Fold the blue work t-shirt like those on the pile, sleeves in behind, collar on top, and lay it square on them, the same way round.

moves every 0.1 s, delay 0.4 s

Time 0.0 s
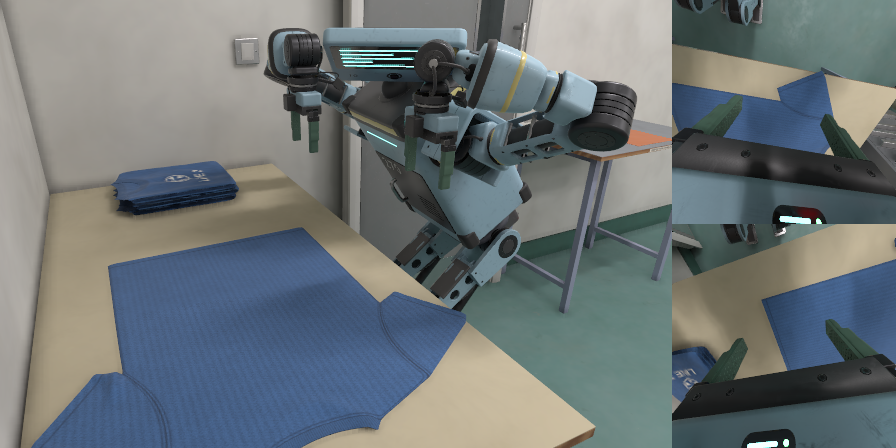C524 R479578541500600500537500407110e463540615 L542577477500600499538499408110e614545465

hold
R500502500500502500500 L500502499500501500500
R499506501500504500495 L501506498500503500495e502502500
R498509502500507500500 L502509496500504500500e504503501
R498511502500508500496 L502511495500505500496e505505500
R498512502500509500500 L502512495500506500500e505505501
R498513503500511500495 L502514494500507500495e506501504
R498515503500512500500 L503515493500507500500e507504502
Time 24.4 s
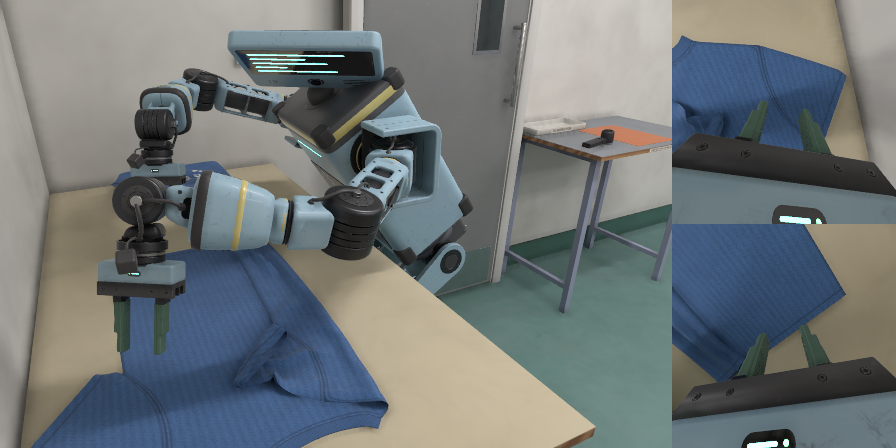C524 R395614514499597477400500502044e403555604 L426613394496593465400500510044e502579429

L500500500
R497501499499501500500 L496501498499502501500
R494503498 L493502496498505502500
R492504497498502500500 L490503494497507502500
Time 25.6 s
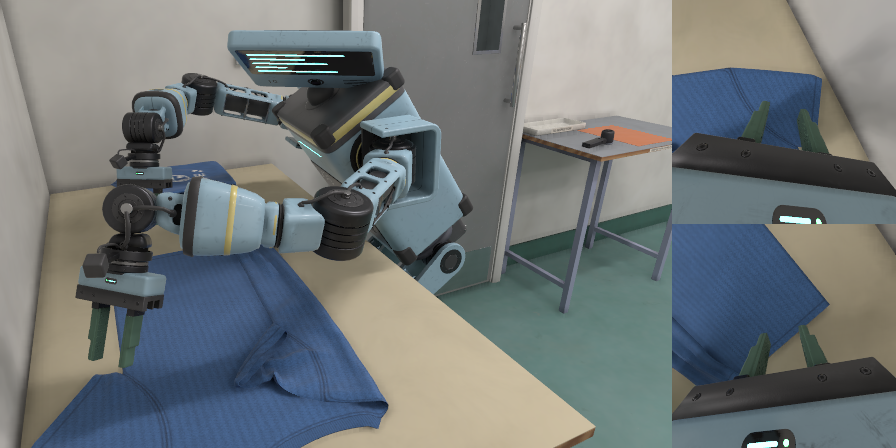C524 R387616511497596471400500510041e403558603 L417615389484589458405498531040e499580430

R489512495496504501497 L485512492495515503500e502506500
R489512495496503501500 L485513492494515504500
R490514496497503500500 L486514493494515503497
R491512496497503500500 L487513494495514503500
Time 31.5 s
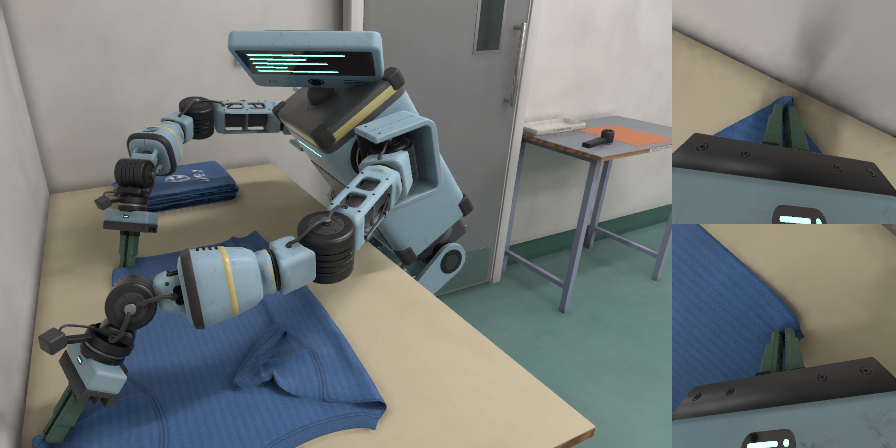C524 R375640504491590459402500522004e401573599 L397638378450576458436500577004e493593434

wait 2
R502499501501499500500 L502500500
R503497501502497500500 L504496501
R503494501502496500500 L506491503
R503492502502496501500 L506487504
R504491503502495501500 L506486504
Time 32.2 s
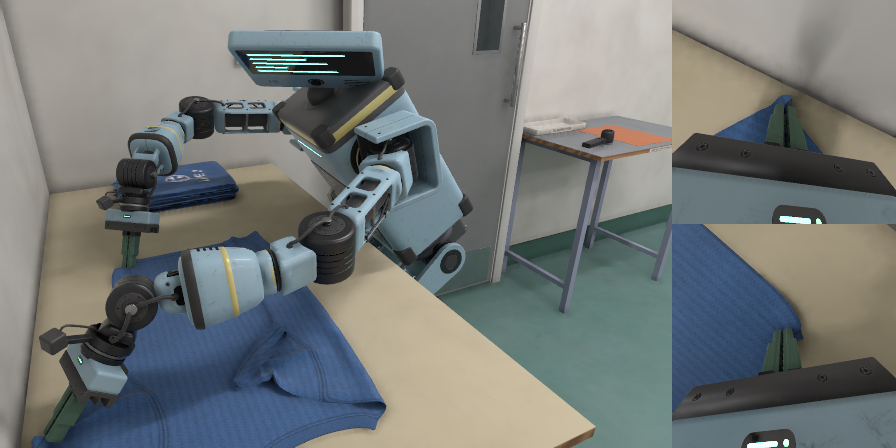C524 R376640504490590458402500522001e401573599 L397638378450576458436500577004e493593434

R504491502502495501500 L506487504
R503493502502496501500 L505489503
R502495501502497501500 L504491502
R501497501
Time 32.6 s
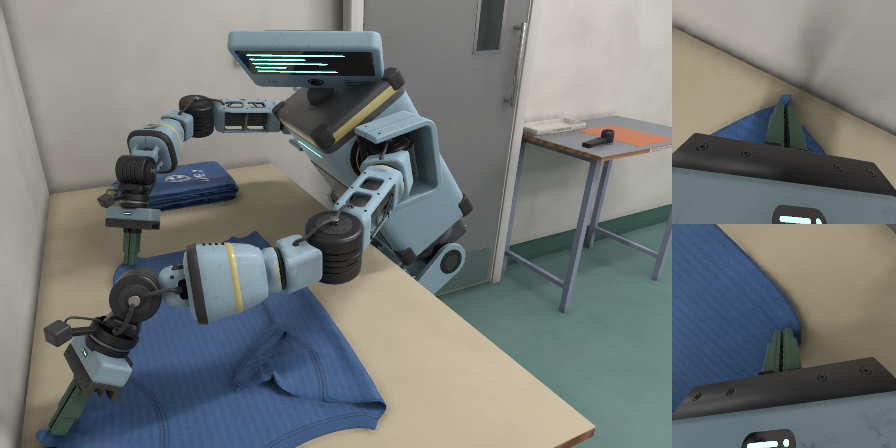C524 R377638504492591460402499518001e401572599 L399636379451576458436500576004e497591432

L501499500
hold
hold
hold
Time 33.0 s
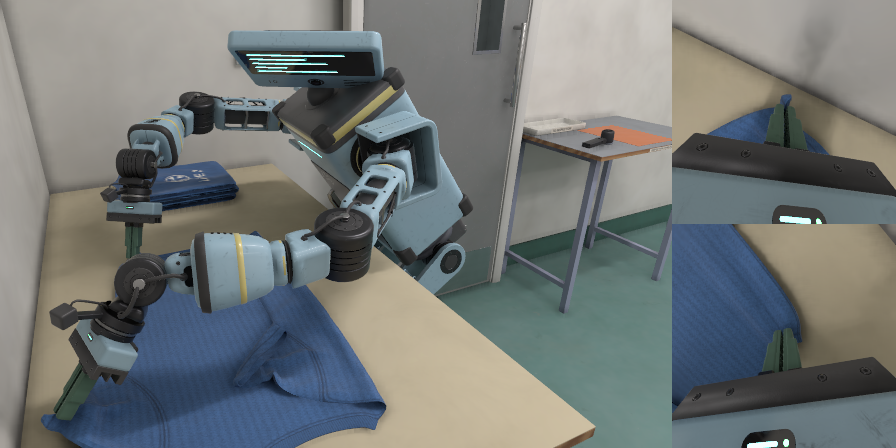C524 R379634505493593463401497511001e401570599 L401630380451576458436500576004e500589430

R500499500501498501500 L503497501
R501498501502496501500 L506494503
R503497501502496501500 L507492504
R503497502502496501500 L508491504
R503497502502496502500 L509490504e511493496
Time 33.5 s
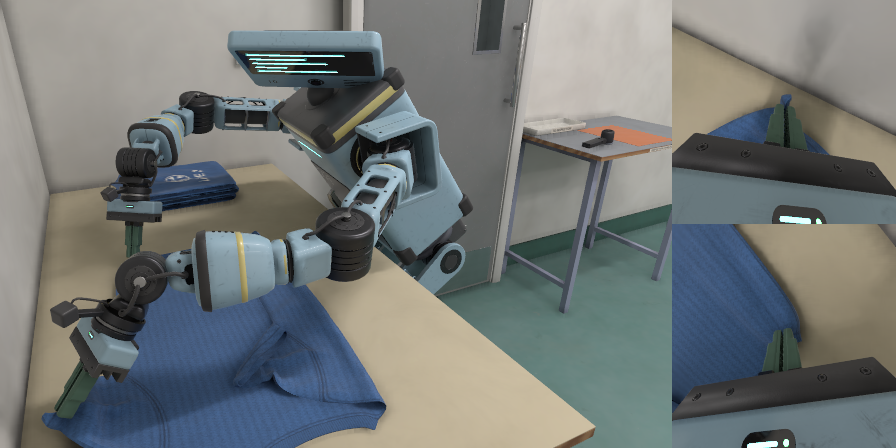C524 R379634505493593463401497510001e401569599 L401629380451576458436500576004e501589430

R503497501502496502500 L509490504e511492496
R503498502503495502500 L511490505501500500500
R503498502503495502500 L512489506
R504497502502494502500 L513487506
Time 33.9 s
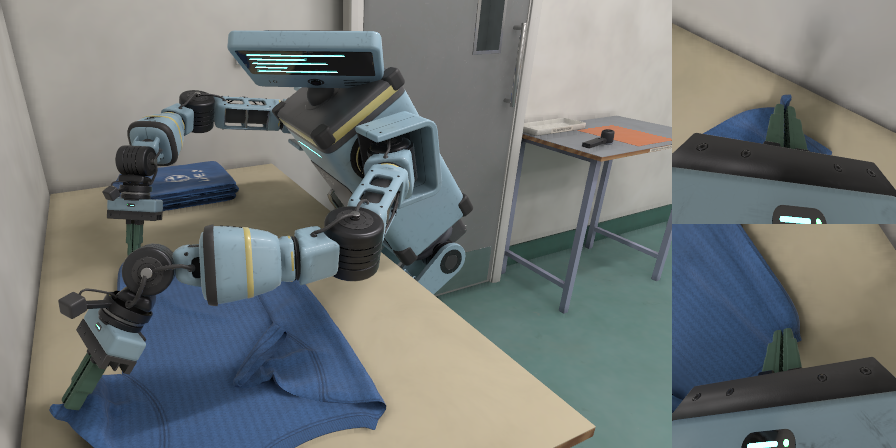C524 R380633506493594465400495505001e402569599 L404626382451576458436500576004e505588429

R504497502502494502500 L514486506501500499500
R504497503502494503500 L515485507
R505497502502494503500 L516483508501500499500
R504498503502493503500 L519483508
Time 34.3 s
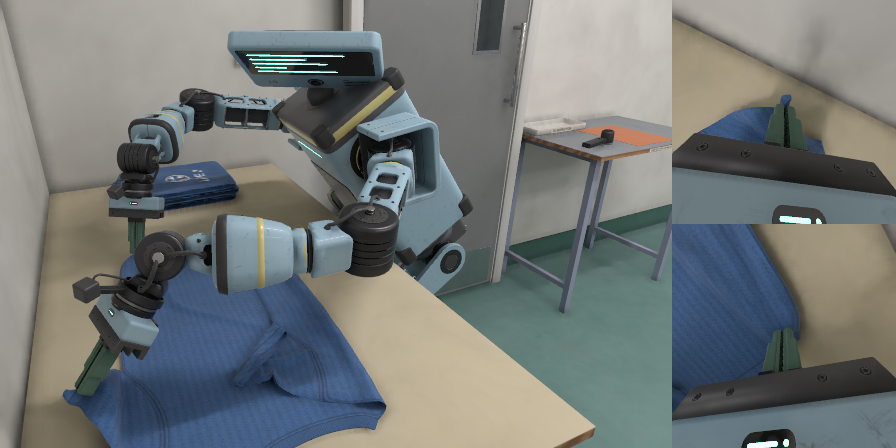C524 R381632506493595468400492498001e402567598 L409622384451576459436500576004e510585427

R505498503502493503500 L520484508501500498500
R505498503502493503500 L520486509
R505498503503493503500 L521487510501500499500
R505498503502493503500 L523488510501500499500
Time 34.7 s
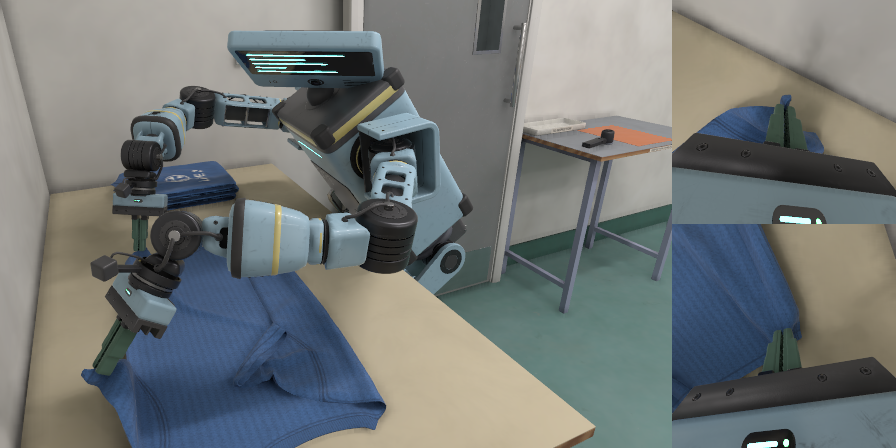C524 R383630507492595470401488488001e402566598 L416615387451577459436500576004e517583426

R506498503501493504500 L524490511502500498500
R505499503501493504500 L525491512502500498500
R505500503502493504500 L526491512
R506499504502493504500 L527493512501500498500
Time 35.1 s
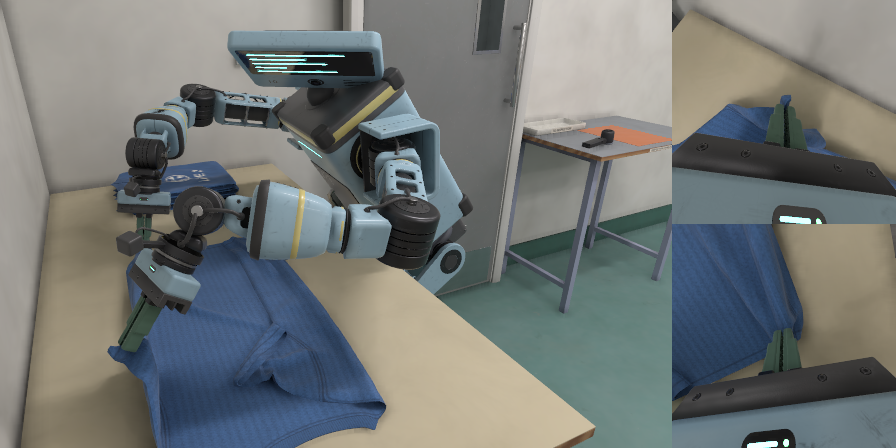C524 R385629509491596473404484477001e402564599 L425608391453579460435500576004e525581425

R507499504501493504500 L528495512502500498500
R506500504501492504500 L528498513502500498500
R507500504501492504500 L528501513502500498500
R507500503500492504500 L528504513503500497500
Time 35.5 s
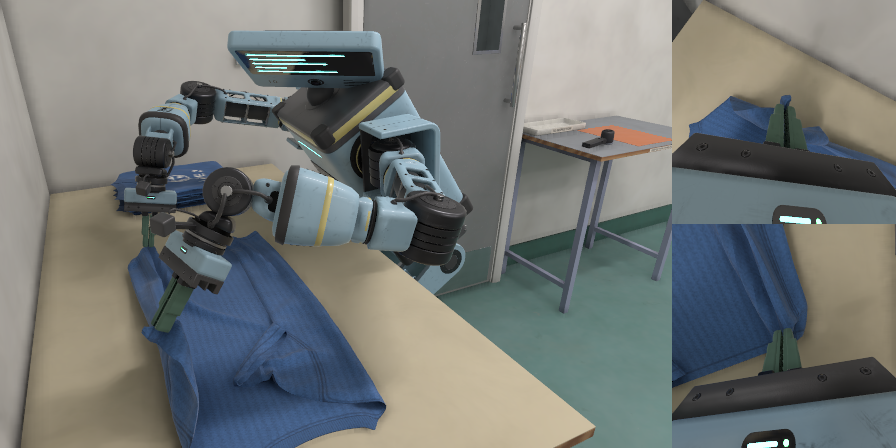C524 R387629510488596473407480468001e402562600 L434605395454580461435500576004e535579425

R508502504500493504500 L529506513503500497500
R508503504500493504500e501492504 L529508514502500497500
R508502504500493505500e501492504 L529510513502500498500
R508501504500492505500 L528512512503500498500
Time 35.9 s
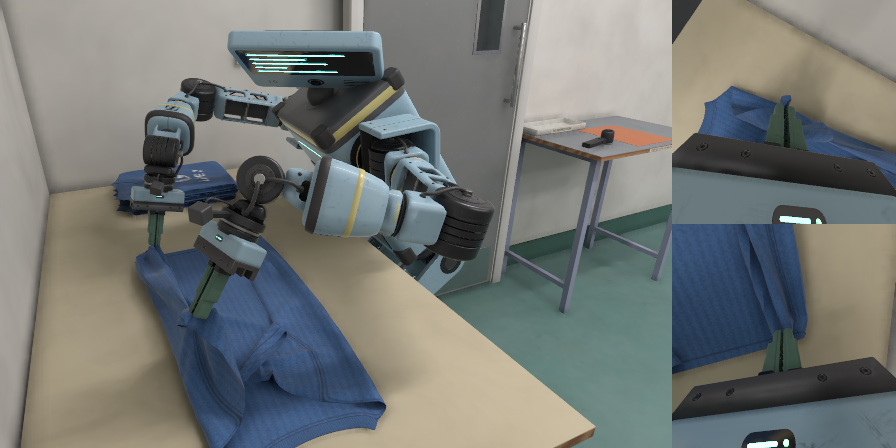C524 R390629512485595474414474456001e402561601 L448603402457582463435500576004e546578426

R507503504500493504500 L527512512503500497500
R507504504500493504500 L526513513502500497500e522500510
R507504504500493504500 L525515512502500497500e522501511
R507503503499494504500 L524517511503500496500e520501510
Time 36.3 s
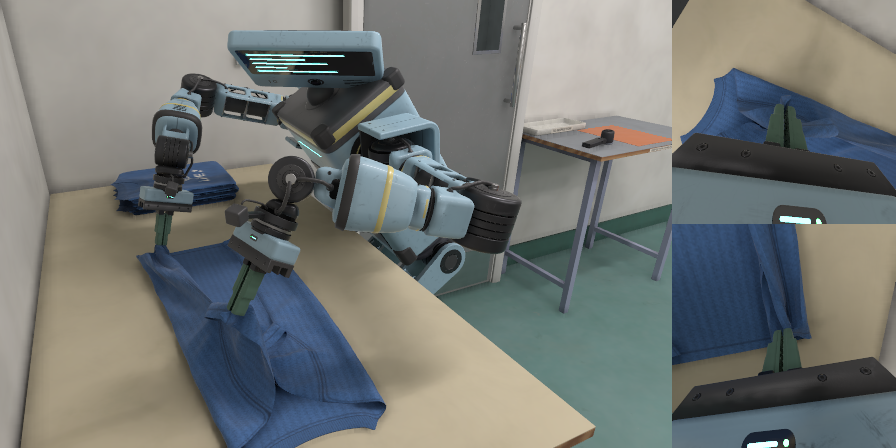C524 R394629513481594472421468447001e402558603 L461606408460585466435500576004e558577430

R506504503499495504500 L523519511504500496500
R506505503500495504500 L521519510503500497500
R506505503500494504500 L520519509503500497500
R506504503499495504500 L518517508502500497500
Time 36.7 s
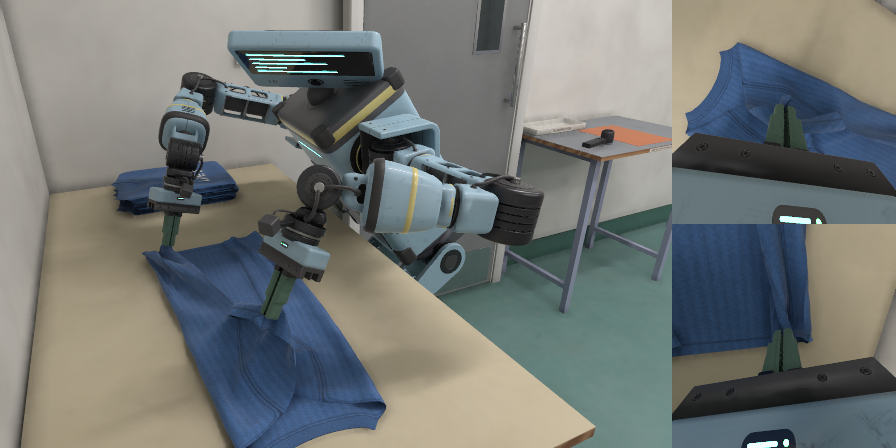C524 R397631515479593470430464439001e402558605 L472612413463588469435500576004e568577435

R505504503499496503500 L516515508502500497500
R505504502499496503500 L515515507502500497500
R505504502499496502500 L513514506502500498500
R504505502499497502500 L511513505502501498500
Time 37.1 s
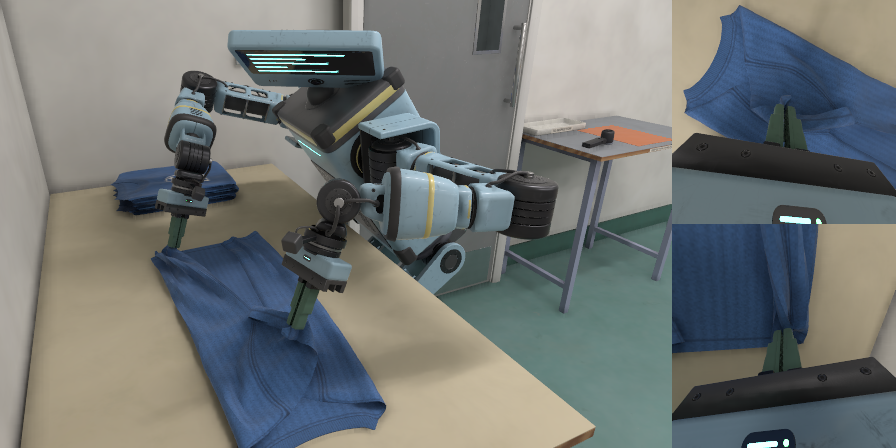C524 R399633516476591467436460434001e402557606 L481620417467590472435500576004e576576439

R504504502500497502500 L510512505502500498500
R504503502500497502500 L509511504502500498500
R503503502499497502500 L508509504e505502504
R502502501 L505505502
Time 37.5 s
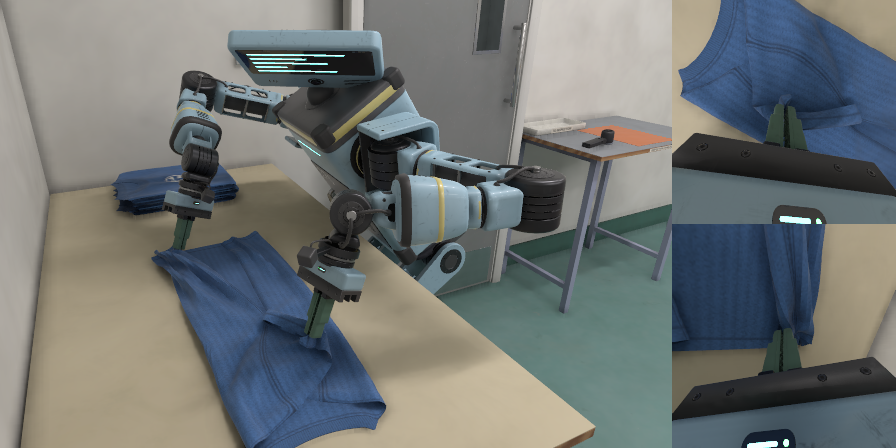C524 R402635517474589464444455431001e402557607 L488627420471593475435500576004e580575443

L502502501
hold
hold
hold
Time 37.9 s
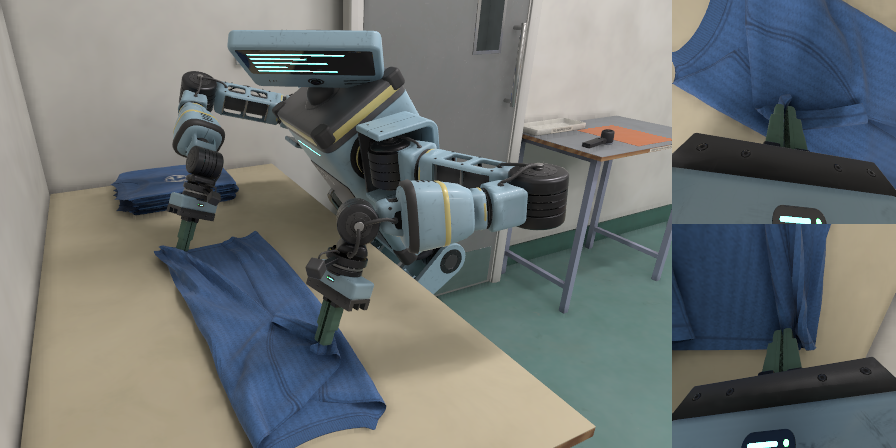C524 R403636518473588462448453429001e401558608 L492632422474594478436500576004e583574444

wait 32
L499499499
R499499500 L497496498
R498498499501501499500 L495492497
R497498499501502499500 L493490497499500501500
R497498499501502499500 L492489496
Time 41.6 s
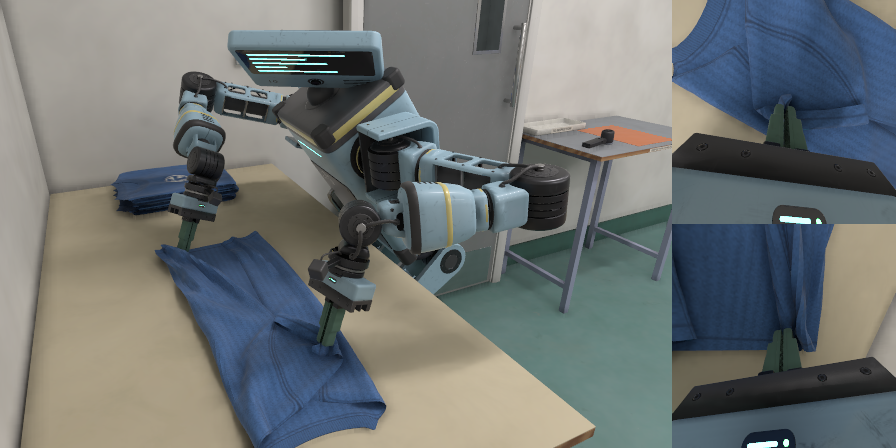C524 R404636518473588462448453429001e401558608 L493633422474594478436500576004e583575445

R497497499501502499500 L491487495499500501500
R497496499501502498500 L489486494499500501500
R497496499501502498500 L488485494499500501500
R496496499500503498500 L487485494498500502500
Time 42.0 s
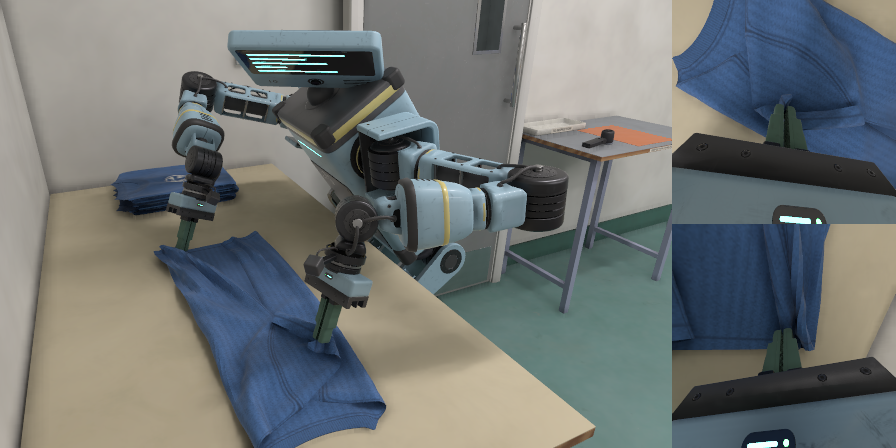C524 R403636518473589463447454429001e402558607 L491630421473594477436500576004e582575444

R496496498500504497500 L486484492498500502500
R495496498501505497500 L485483492498500502500
R495495498501505497500 L484483491498500502500
R495494498500506496500 L482483491498500502500
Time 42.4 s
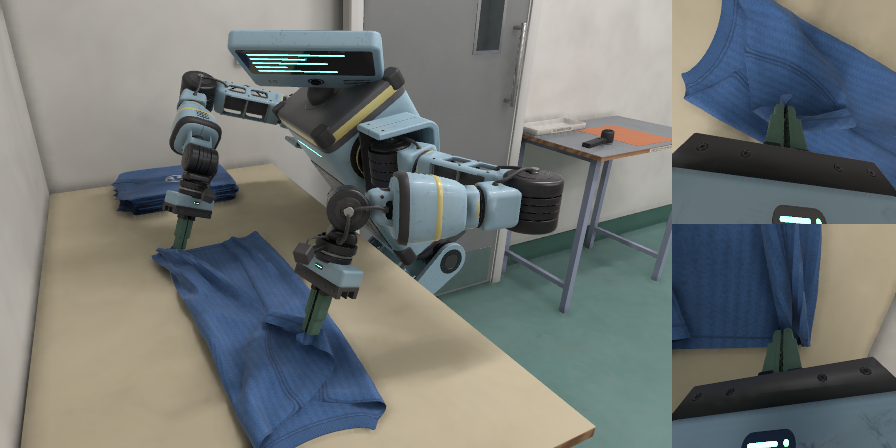C524 R402634517474590465443456430001e402557607 L486624419471593476436500577004e578575441

R495495497500506496500e502496497 L481483491498500503500
R494496497501506496500e502496497 L481483490498500503500
R494495497501506496500 L481481489497500502500
R493495497501506496500 L479480489497500502500
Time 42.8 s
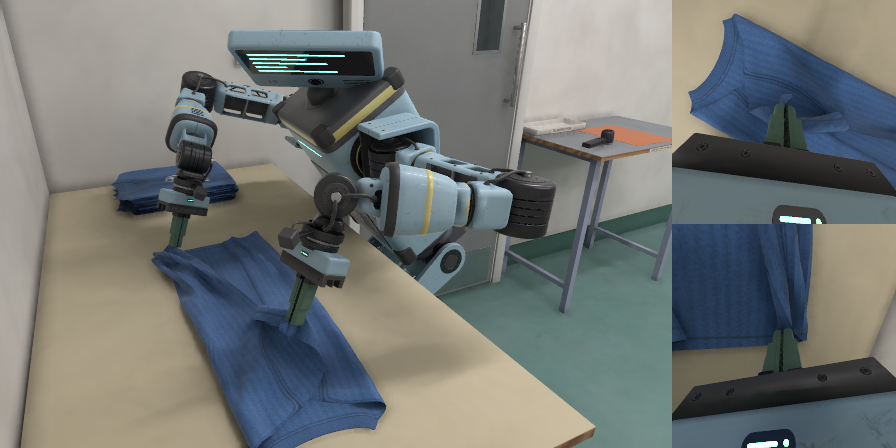C524 R400633517476591467438459433001e402557607 L481617416469591474436500576004e573576437

R492496498500507496500 L479478489497500503500
R492496497500507495500 L479476489497500503500
R492496497500508495500 L479475489498500503500
R491496496501508495500 L478475488498500503500
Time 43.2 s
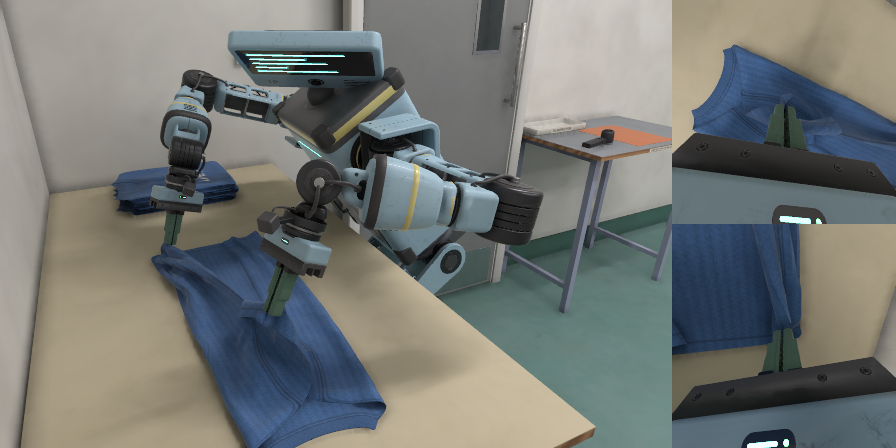C524 R397630515479593470428464440001e402556605 L471608411465589471436500577004e565576433

R491496496501508495500 L477478487497500503500
R492497497500507495500 L477483488497500503500
R491499497500508495500 L478490488497500503500
R491500497499508495500 L478496488497500503500
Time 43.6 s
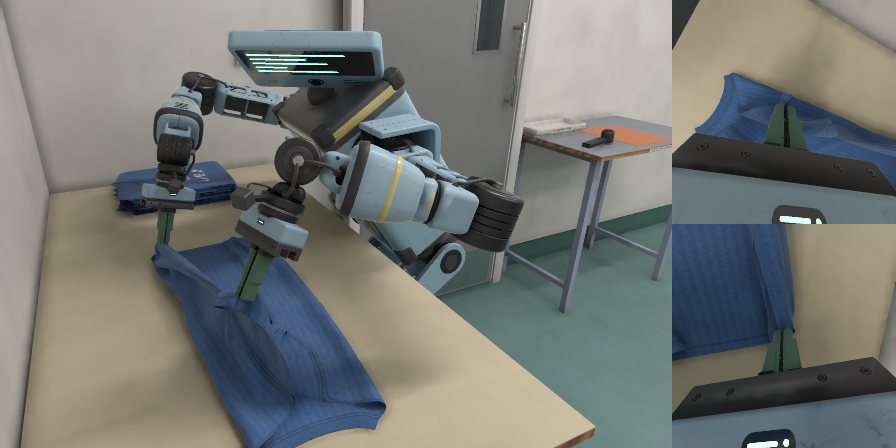C524 R394628514482594472420470448001e402557604 L462598407462586468436500577004e555577429

R492501496499508496500 L477502488498500503500e483499497
R492502496499508496500 L477505488498500502500e484499497
R492503496499508496500 L478508488498500502500e484499497
R493504497499508496500 L478509489498500502500
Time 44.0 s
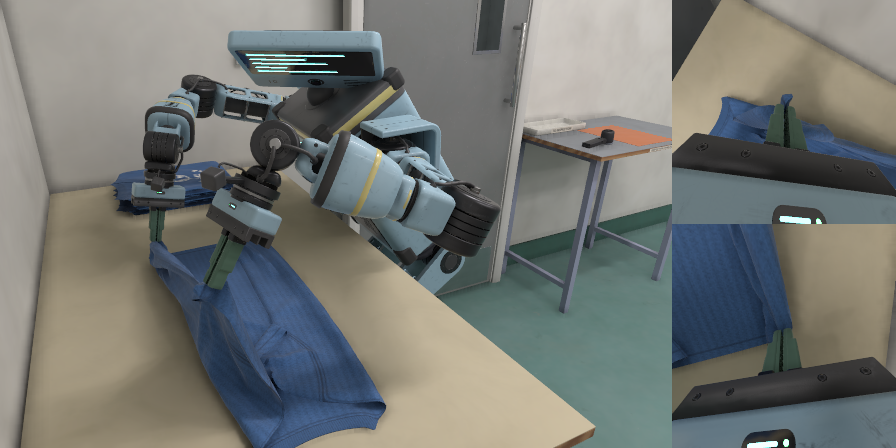C524 R391627513486596474413476456001e403559602 L453591402458584465436500577004e545577426

R493503497499507497500 L479509490498500502500
R493503497498507497500 L480511491498500502500
R494504496498507497500 L482514491498500502500
R495504497498506498500 L483516492499500502500
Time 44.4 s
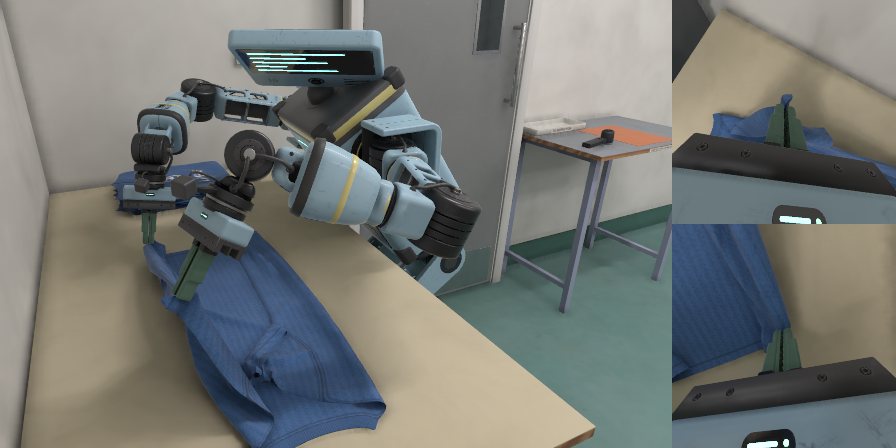C524 R386628511490596474406482469001e402562600 L442593396455581462436500577004e538577425

R496504497499505498500 L484516493499500502500
R496503497499505498500 L486517494
R497503497499504498500 L488515494499500501500
R497503498499503499500 L490513495498500501500
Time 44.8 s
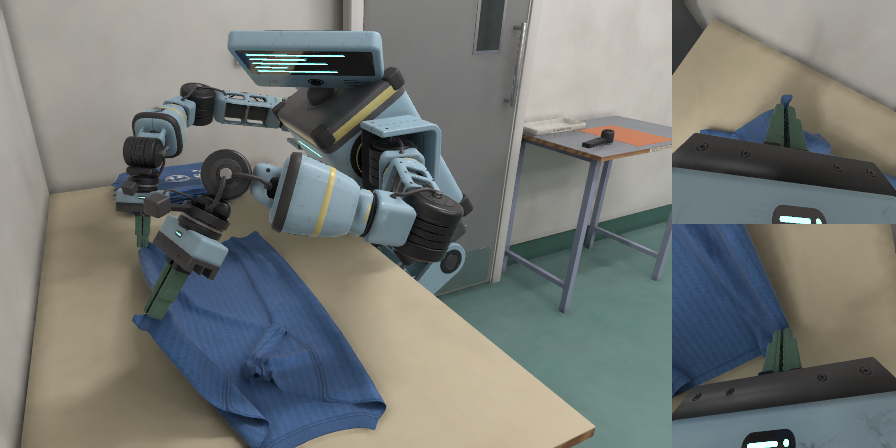C524 R383629509492596473403486480001e402564599 L433598392453579460436500577004e531578425

R498502499 L494507498499500501500
R499501500500501500500
R500500500 L500500500
hold
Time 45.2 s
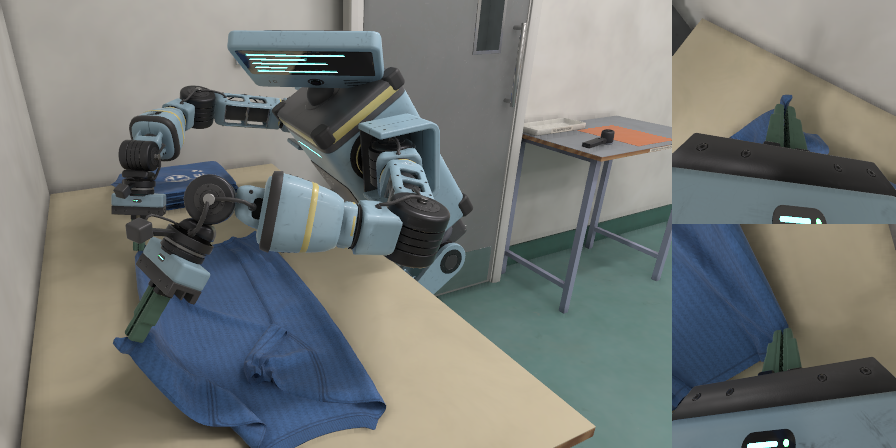C524 R382631508493596472401489487001e402566598 L427605389452577459436500576004e527581425

hold
hold
hold
hold
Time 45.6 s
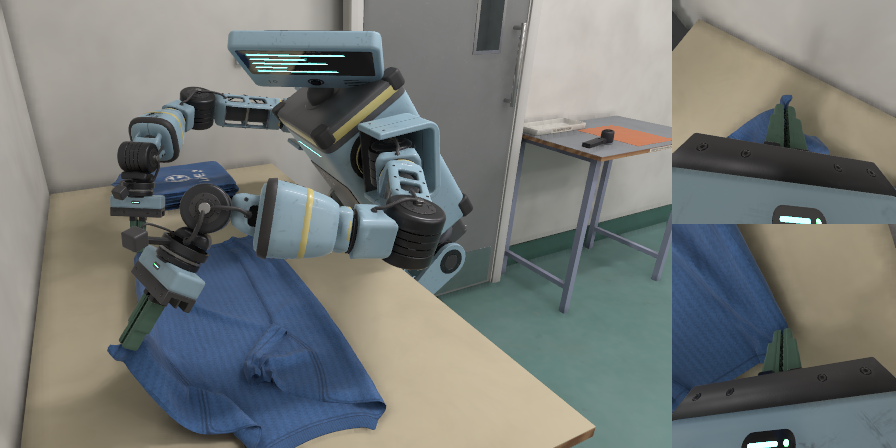C524 R381631508493596472401489489001e402566598 L425607388451577458436500576004e526581425

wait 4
L501500500
R501500501500498501500 L504500501
R503499501501497502500 L507501503
R504499502501496502500 L511501504
R505499502501494503500 L513502504
R505500503502493503500 L514502505
R506500503502493504500 L516503506
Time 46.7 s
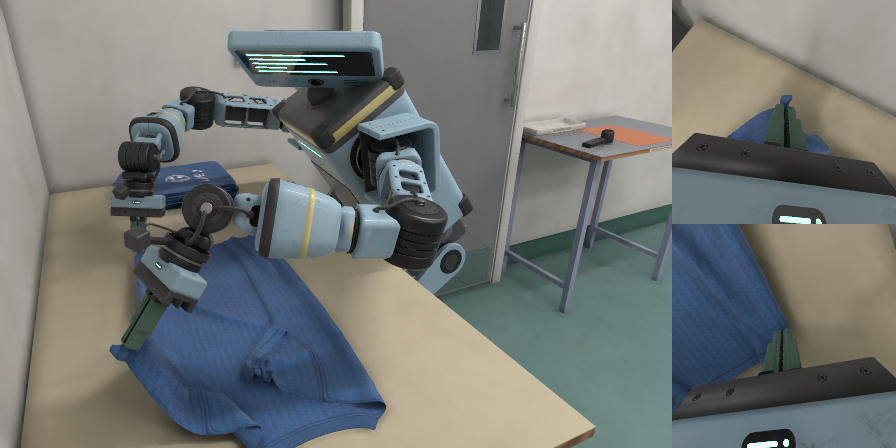C524 R381631508493596472401489488001e402566598 L426607388451577458436500576004e527581425

R506499503502493504500 L518504506
R507499503502492505500 L519505507
R508500504503491505500 L520506508
R509501505503490505500 L521506509
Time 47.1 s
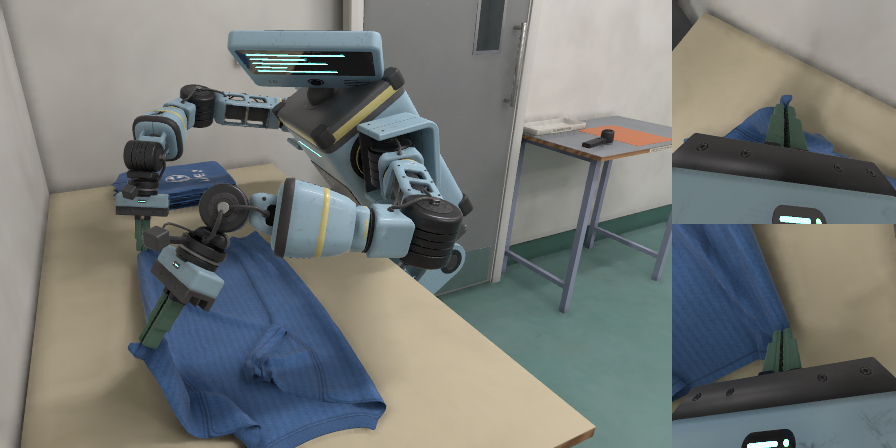C524 R384631509491596473404485478001e402565598 L432607390451576458436500576004e533581425

R509501505502490506500 L522508509
R509501505501490507500 L522509510501500500500
R510502505500490507500e501490504 L522510510
R511503505500490506500 L522511510
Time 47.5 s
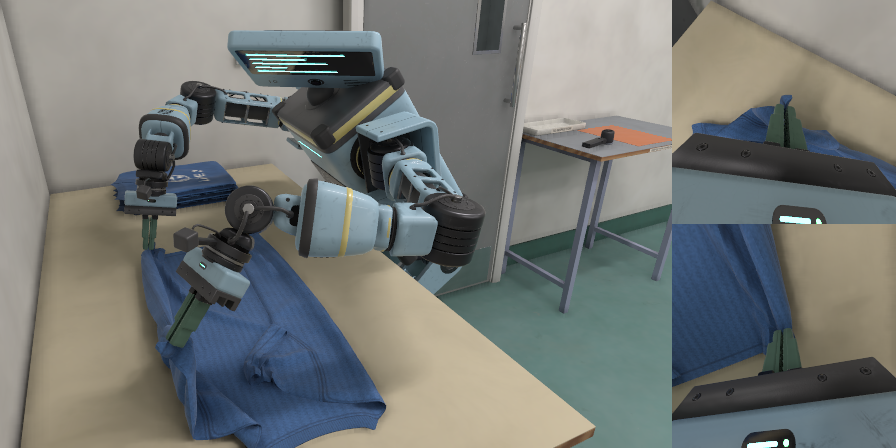C524 R387631511487596475409479466001e403563599 L441610394451576458435500576004e542581426

R510503505500491506500 L520511510
R509504504500491506500 L519512510
R508504504500492505500 L517512509
R507503504499493505500 L516512509
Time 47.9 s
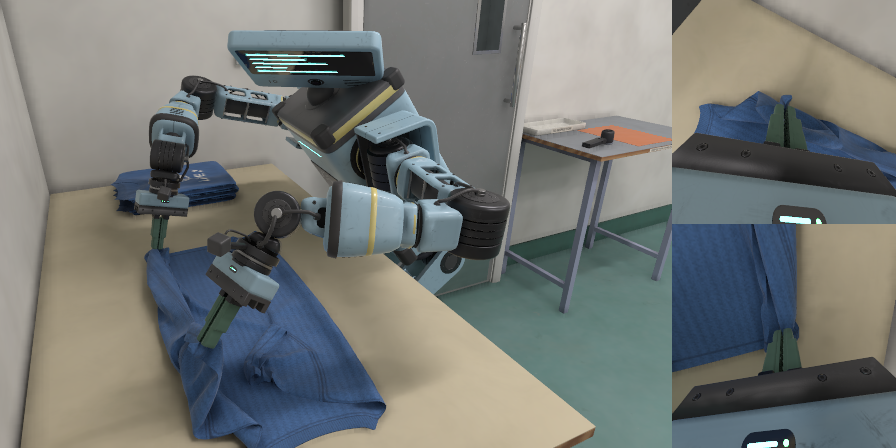C524 R391632512481595474416471453001e403560601 L449613397451577458435500576004e552579428

R507503503499494504500 L514511508
R507503503499495504500 L512511508
R506503503499495504500 L510511507
R505503502499495503500 L509509506e509501504
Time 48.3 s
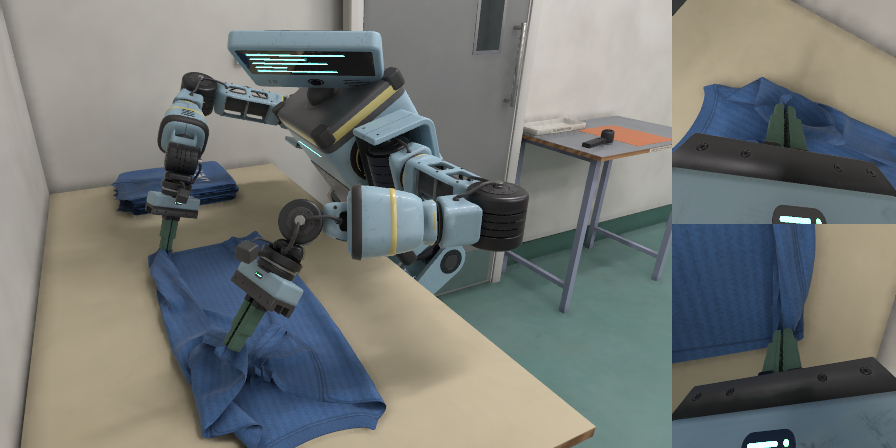C524 R395633514477593472426464443001e403558603 L458618402451576458435500576004e561577431

R504503502499496502500 L507508506
R503503502499497502500 L505506504
L503504502
L501501501
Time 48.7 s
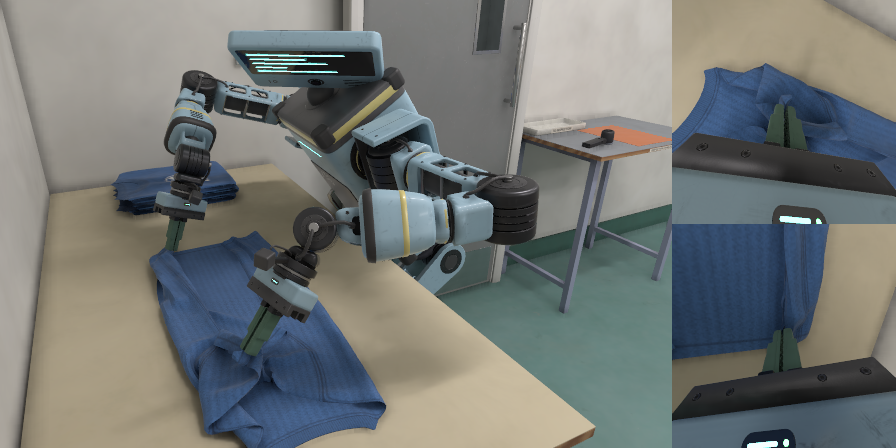C524 R398635516473591467435458437001e403557604 L463624405451576458435500576004e566576434

hold
L500500500
hold
hold
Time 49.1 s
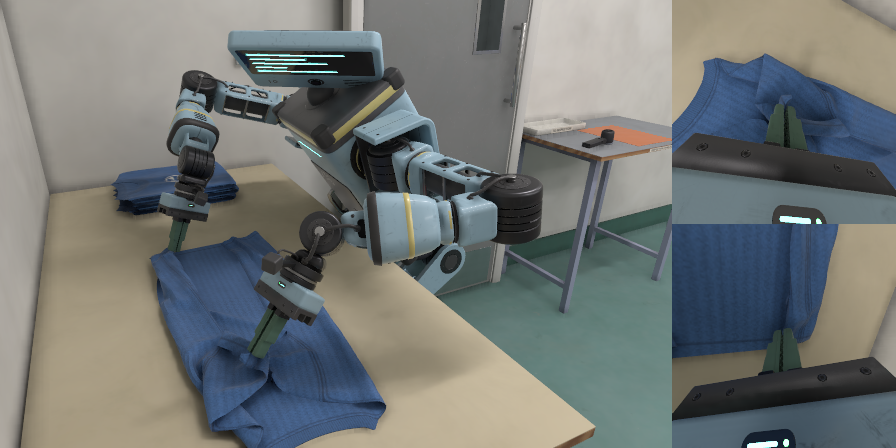C524 R399635516472590465438456435001e402557605 L465626407451576458435500576004e568576435

R499498499500501499500 L497495499
R497496499501503498500 L494489497
R496495498501504497500 L492485495
R495495497500505496500 L490484495
R494494497500505496500 L487481494
R493494497501506495500 L485479493
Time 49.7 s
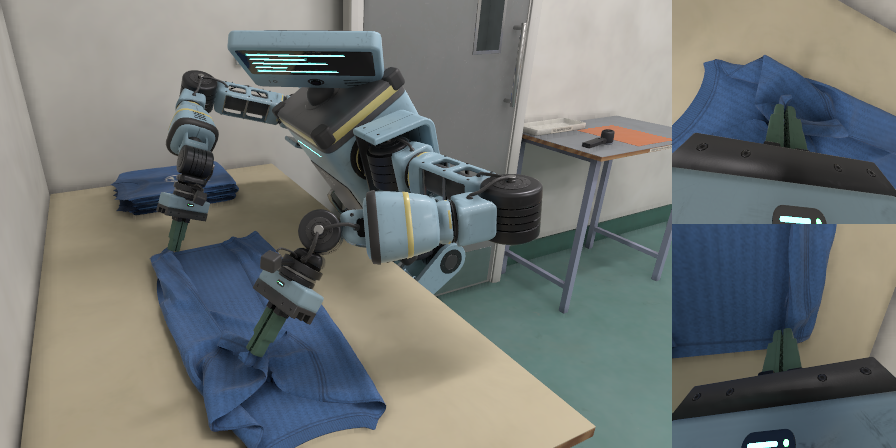C524 R399635516473590466436457436001e402557605 L465624406451576458435500576004e568576434

R493494497501507494500 L484479492
R493493496501508494500 L482480491
R492493496500508494500 L479481491
R491495496501509493500 L477483490
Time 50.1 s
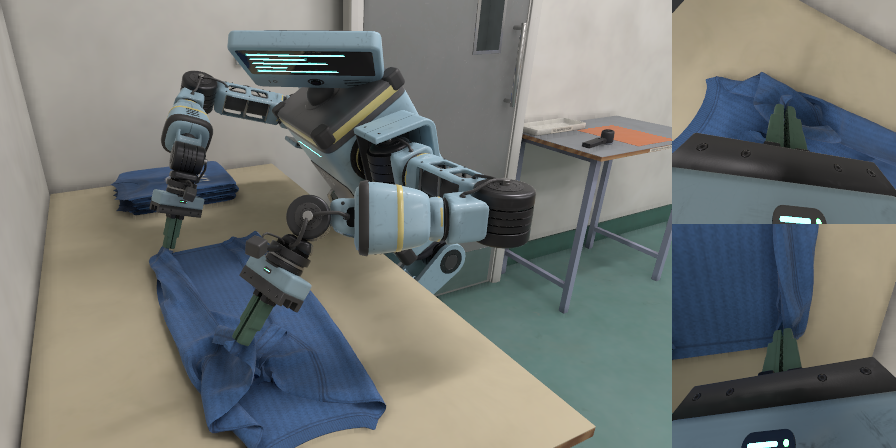C524 R396632515476592469429461441001e402557605 L460617404451577458435500576004e564577432

R490497495501510492500 L476488490
R490498495501510492500 L474493489
R490499495499510493500 L472498488499500500500
R489500495498510494500 L470502487
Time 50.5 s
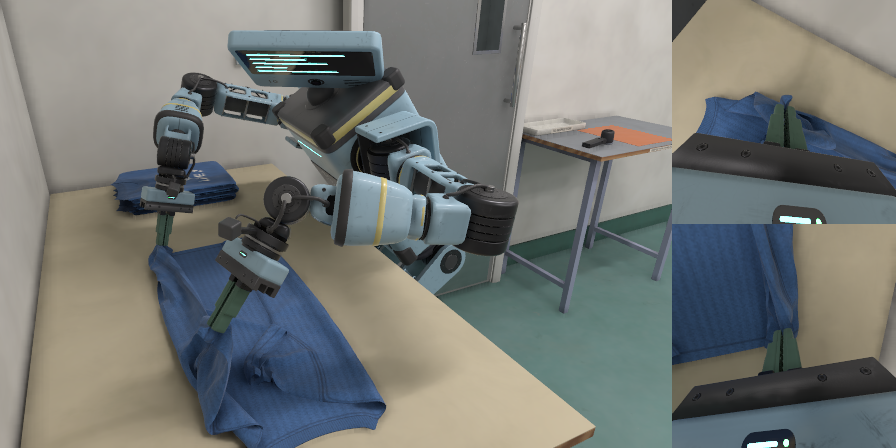C524 R393630513482594472419469450001e402558603 L451608400451577459436500576004e555578429

R489502494498511494500 L468505487e469502496
R489503494497511495500 L467508487
R490503494497511495500 L467509487
R490504495498510495500 L468512487
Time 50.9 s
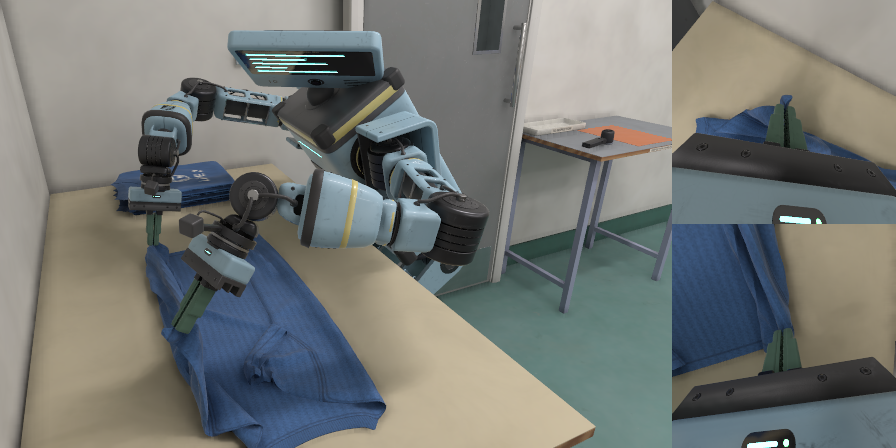C524 R389629511488596474411478461001e402561601 L441606396451577459436500576004e543580426

R491503495498509495500 L470512488
R493503495497509496500 L472512489
R493504496497508497500 L475514489
R493505496497507498500 L476516490
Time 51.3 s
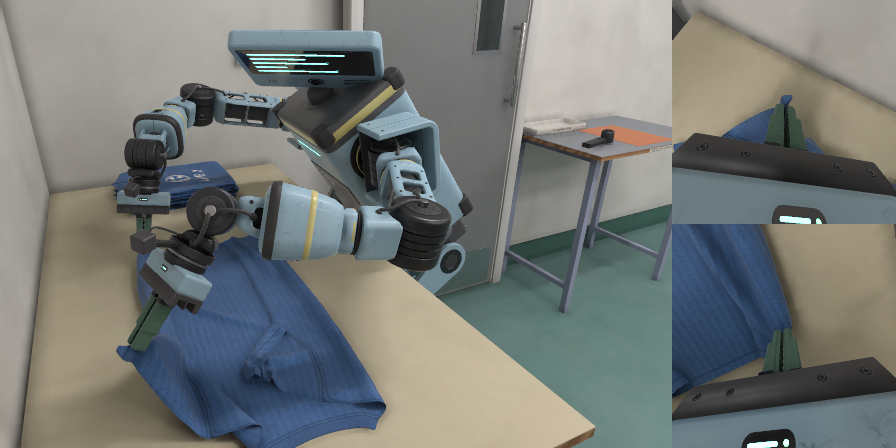C524 R384630509492596472404485477001e402564599 L427609390451577459436500577004e528582425

R494505497497506498500 L478518491
R495505497498506498500 L480518491
R495504498498505498500 L482518492
R497504498498505498500 L484517493
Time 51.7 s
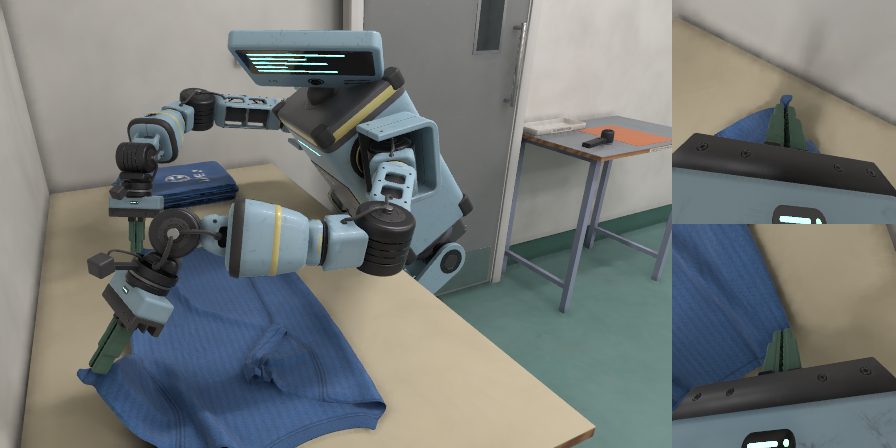C524 R380632507494595469401491492001e402567598 L413615385451577459436500576004e515585426

R497504498498505498500 L487515494
R497504498498504499500e500500498 L489514495
R498503499499503499500 L491512496
R499502499499502499500 L493510497
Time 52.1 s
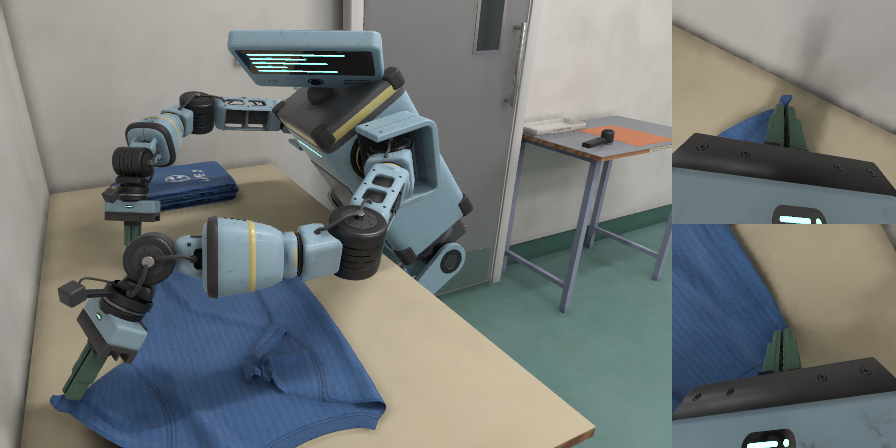C524 R378634506494594466400494500001e402569597 L404623381451577459436500577004e505588429

L496505498
hold
hold
hold
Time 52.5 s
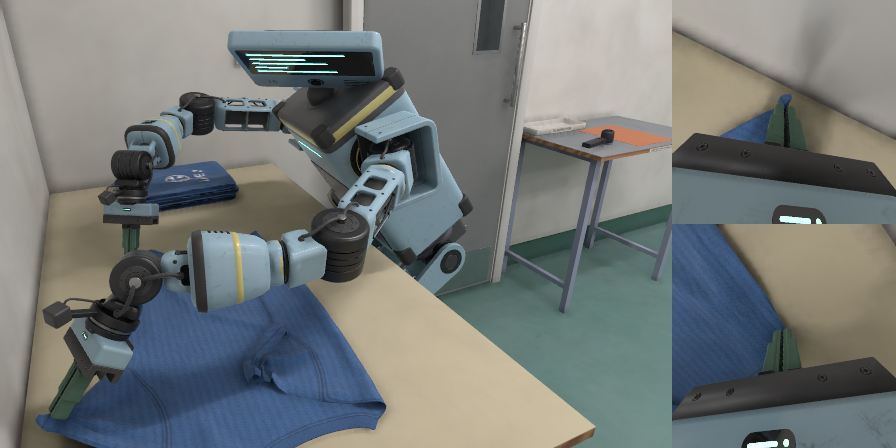C524 R377635505494593465400496506001e402570597 L400629379451577459436500576004e498590431

R500499501501499500500 L502498501
R501498501501498501500 L505496502
R502498501501498501500 L507495503e512495496
R502498502501498501500 L509495503
R502498502501497501500 L509494504
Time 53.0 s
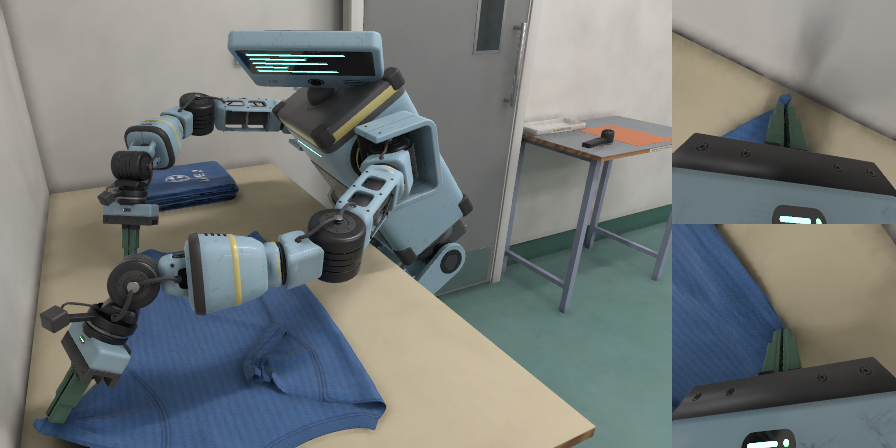C524 R377636505494593464400496507001e402570597 L399630379451577459436500576004e497591432

R502498502501496501500 L511494504
R503497501502496501500 L511493505
R503497502502496502500 L512492505
R504497502501496502500 L514491505
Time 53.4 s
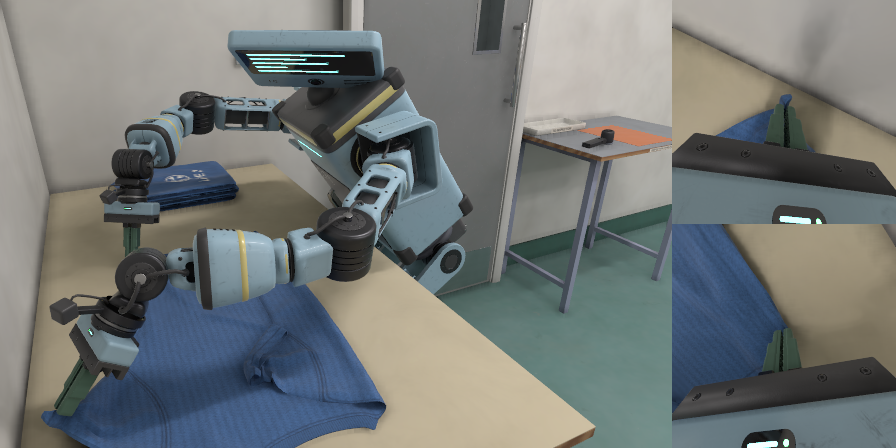C524 R378635505494594465400495503001e402569597 L403628380451577459435500576004e501589430

R504497503501496502500 L515491506
R504497502502495502500 L515490506
R504498502502495502500 L516490506
R504497503502495502500 L517489506
